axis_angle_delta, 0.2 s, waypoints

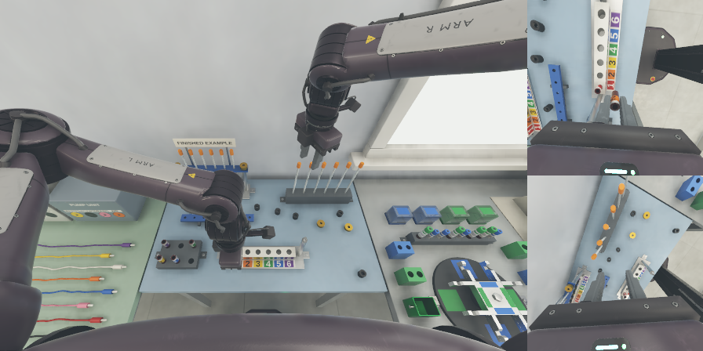R 515 -125 1162, 0 1 -100, -86 -50 0, 38. L 313 75 987, 0 0 -100, -100 0 0, 15. Base. Head 0 52. Camera 132 -1 1584, 61 0 -79, 0 -100 0

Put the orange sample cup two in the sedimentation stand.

right position: 0.0 0.0 0.0
left position: 2.7 -1.9 -2.0; rotation: -0.97 0.13 0.18 0.2; gripper: 1.4
base: 0.0 0.0 0.0
